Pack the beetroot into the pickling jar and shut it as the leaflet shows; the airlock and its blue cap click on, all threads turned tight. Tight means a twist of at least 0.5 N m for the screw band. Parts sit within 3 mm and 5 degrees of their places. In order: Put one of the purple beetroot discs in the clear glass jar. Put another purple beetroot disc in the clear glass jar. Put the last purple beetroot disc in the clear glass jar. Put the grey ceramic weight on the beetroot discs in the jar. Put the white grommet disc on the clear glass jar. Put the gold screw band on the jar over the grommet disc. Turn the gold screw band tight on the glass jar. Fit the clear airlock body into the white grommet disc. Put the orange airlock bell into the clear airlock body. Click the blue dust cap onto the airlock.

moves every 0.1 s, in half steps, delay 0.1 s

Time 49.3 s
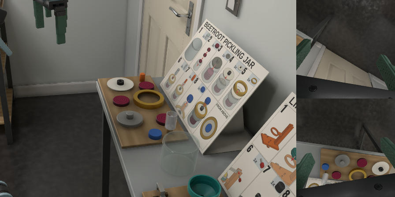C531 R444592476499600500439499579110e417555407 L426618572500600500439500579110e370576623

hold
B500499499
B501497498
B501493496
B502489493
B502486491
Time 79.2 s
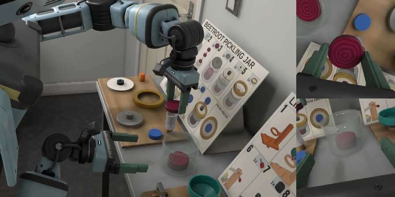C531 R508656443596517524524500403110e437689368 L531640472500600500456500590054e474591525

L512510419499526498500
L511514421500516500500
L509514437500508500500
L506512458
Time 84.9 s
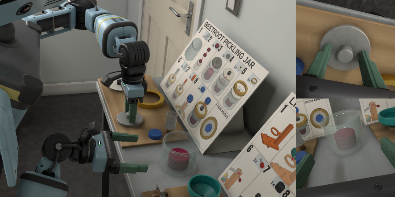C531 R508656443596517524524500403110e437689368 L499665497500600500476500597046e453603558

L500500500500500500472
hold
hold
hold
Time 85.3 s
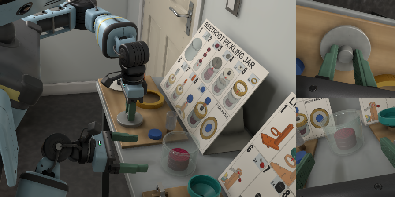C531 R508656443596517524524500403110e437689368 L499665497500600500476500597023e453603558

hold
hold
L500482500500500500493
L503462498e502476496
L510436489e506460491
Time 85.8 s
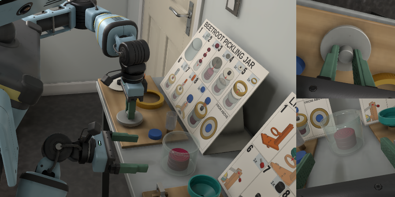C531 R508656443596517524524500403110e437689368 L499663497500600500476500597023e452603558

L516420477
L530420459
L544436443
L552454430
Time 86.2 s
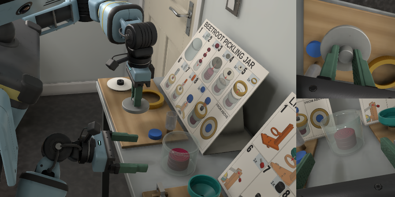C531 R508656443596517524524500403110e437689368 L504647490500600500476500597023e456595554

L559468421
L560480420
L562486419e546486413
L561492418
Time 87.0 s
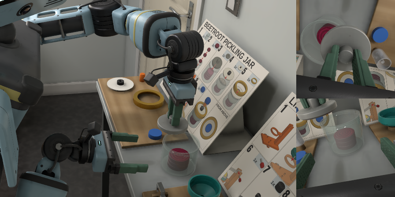C531 R508656443596517524524500403110e437689368 L529640455499600500476500597023e477590515

L528504465
L515502486
hold
L500500500
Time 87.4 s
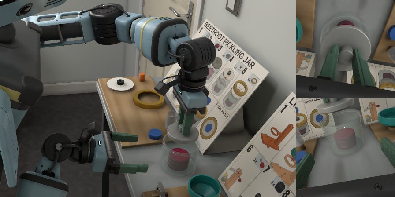C531 R508656443596517524524500403110e437689368 L534641449500600500476500597023e479592503

hold
hold
hold
L500514500
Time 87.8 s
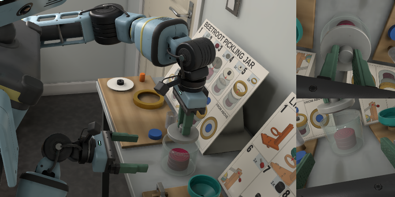C531 R508656443596517524524500403110e437689368 L534641449500600500476500597023e479592503

L500532500
L500546500
L500550500
L500548500
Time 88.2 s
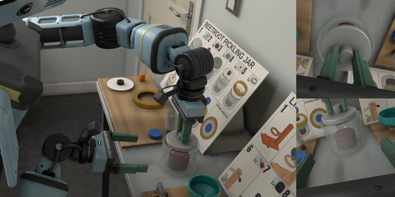C531 R508656443596517524524500403110e437689368 L534648449500600500476500597023e480595504

L500538500
L500528500
L500518500
L498510501
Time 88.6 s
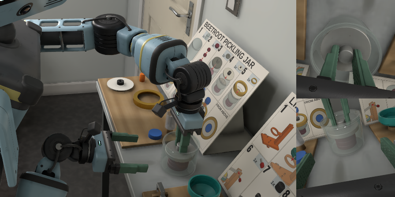C531 R508656443596517524524500403110e437689368 L534656449500600500476500597023e480600504

hold
L500498500
hold
L500500500500500500511
hold
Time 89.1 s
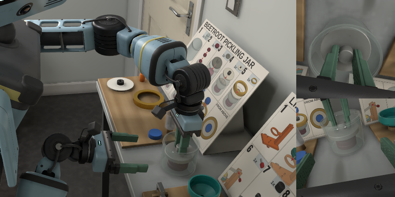C531 R508656443596517524524500403110e437689368 L534657449500600500476500597023e480600504

hold
hold
L500496500
L500482500
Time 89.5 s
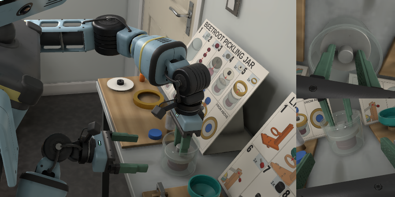C531 R508656443596517524524500403110e437689368 L534657449500600500476500597034e480600504

L500464500500500500512
L498446504
L493440514
L480458546
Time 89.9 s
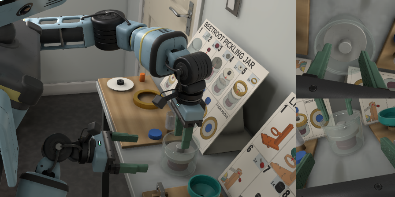C531 R508656443596517524524500403110e437689368 L534648449500600500476500597046e480597505

L468484576
L461504590e471490602
L459510591e466498598
L459510591e461500594
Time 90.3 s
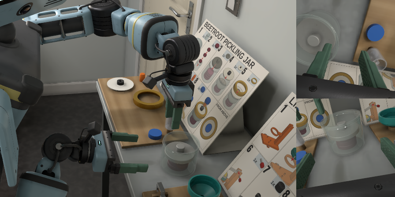C531 R508656443596517524524500403110e437689368 L527645466501600500476500597046e476593521

L457510592e456506590
L458510594e454504583
L460510593e449508579
L460508593e445508574
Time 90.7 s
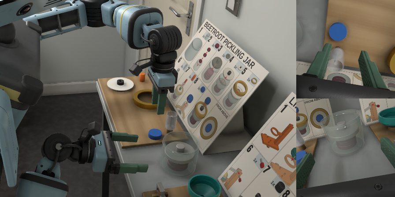C531 R508656443596517524524500403110e437689368 L518647486501600500476500597046e467594541

L459510591e442510569
L459510591e439508564
L459510591e433506562
L459510591
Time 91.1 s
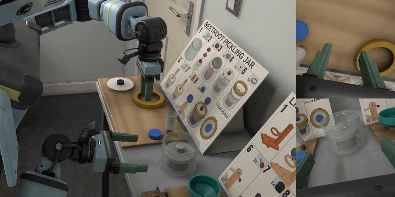C531 R508656443596517524524500403110e437689368 L509649506501600500476500597046e453596557

L460510593
L460510593
L459510591
L459512591
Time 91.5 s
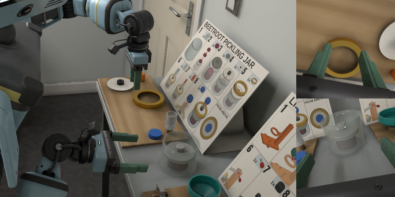C531 R508656443596517524524500403110e437690368 L500652527500600500476500597046e437598569

L459514591e430508529
L463518586e436504523
L466518577
L473516558
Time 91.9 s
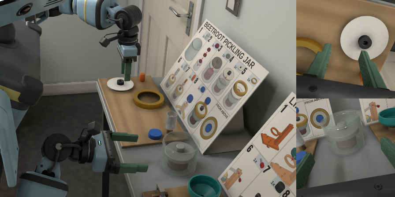C531 R508656443596517524524500403110e437689368 L491655546500600500476500597046e421600575

L485510539
L493506519
hold
L500500500
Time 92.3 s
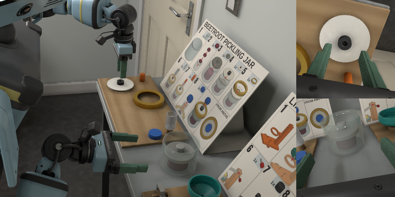C531 R508656443596517524524500403110e437689368 L488657553500600500476500597046e415602577

hold
L500502500
L499516498
L498532497
L499538496
L499534498
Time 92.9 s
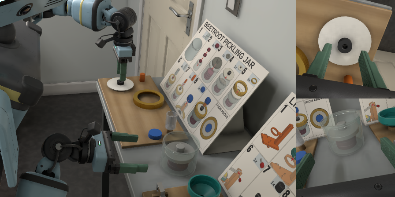C531 R508656443596517524524500403110e437689368 L488661553500600500476500597046e415603577

L500522500
L500510500
hold
hold
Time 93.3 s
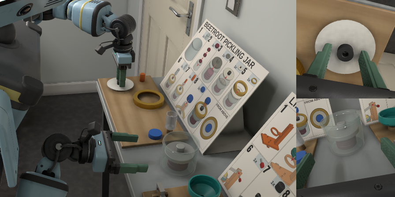C531 R508656443596517524524500403110e437689368 L488666553500600500476500597046e415605577

L500500500500500500475
hold
hold
hold
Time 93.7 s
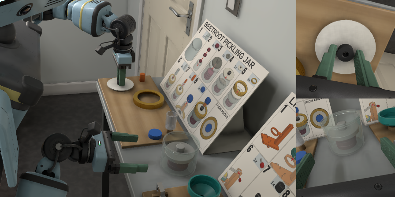C531 R508656443596517524524500403110e437689368 L488666553500600500476500597025e415605577

hold
hold
L500500500500500500494
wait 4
L501482497
L505462492
L513446472
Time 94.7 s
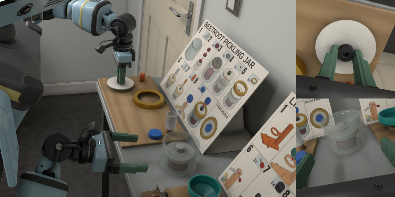C531 R508656443596517524524500403110e437689368 L488663552500600500476500597025e415605577

L524442449
L535454425e560474482
L540470412e567476475
L542478406e577482469
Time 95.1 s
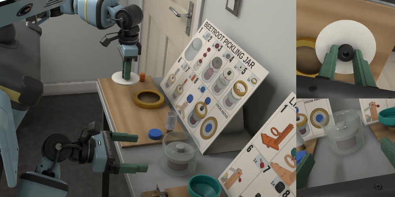C531 R508656443596517524524500403110e437690368 L494653540500600500476500597025e423600575

L542482406e577482464
L542486406
L543482405
L542484403
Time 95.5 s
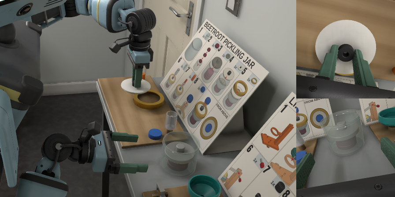C531 R508656443596517524524500403110e437689368 L503648519500600500476500597025e440596567

L543484405
L542484406e567482435
L542484406
L543482405
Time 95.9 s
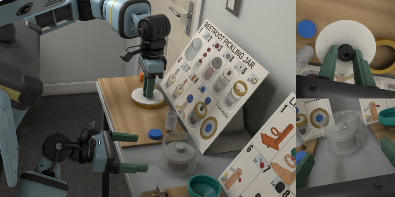C531 R508656443596517524524500403110e437689368 L512645498500600500476500597025e456594554

L542484406
L543484405
L543486405
L543490405
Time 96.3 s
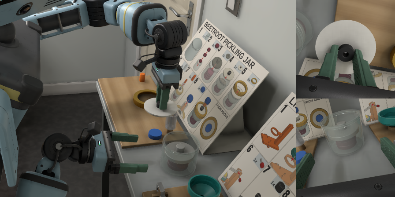C531 R508656443596517524524500403110e437689368 L522641477499600500476500597025e469591536

L542492406e534492406
L541494409e528492403
L538496418
L528500437
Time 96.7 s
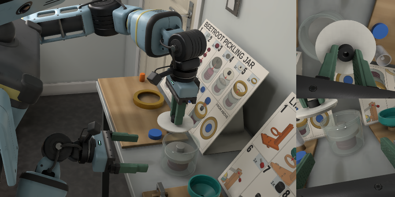C531 R508656443596517524524500403110e437689368 L531640456499600500476500597025e477590515

L519500459
L510500482
L504500495
hold
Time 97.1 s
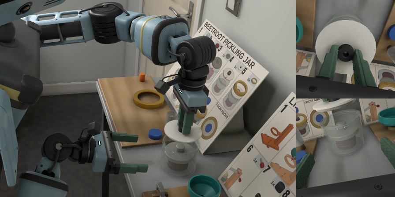C531 R508656443596517524524500403110e437689368 L534640449500600500476500597025e479591503

hold
L500514500
L500528500
L499532503
L501528502
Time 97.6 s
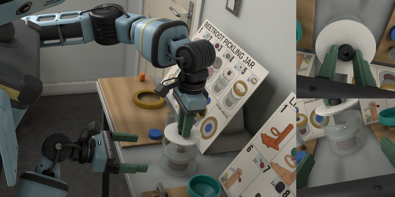C531 R508656443596517524524500403110e437689368 L534643448500600500476500597025e480592503

L500522500
L499518498
hold
L500502500
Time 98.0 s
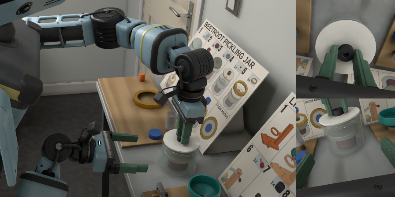C531 R508656443596517524524500403110e437689368 L534648449500600500476500597025e480595504

hold
L500500500
L500500500500500500511
hold
hold
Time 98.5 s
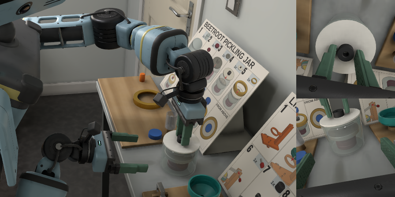C531 R508656443596517524524500403110e437689368 L534648449500600500476500597036e480595504

hold
L500498500
L500484500
L499466503500498500540
L496456517500484500540
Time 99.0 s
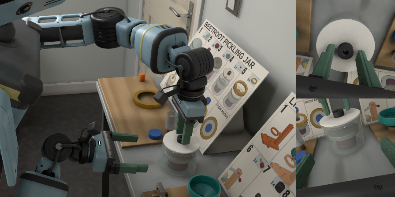C531 R508656443596517524524500403110e437689368 L534646449500600500476500597039e480595504

L492458536500464500540
L490478559500442500540
L487500573500424500535
L486510581500416500500
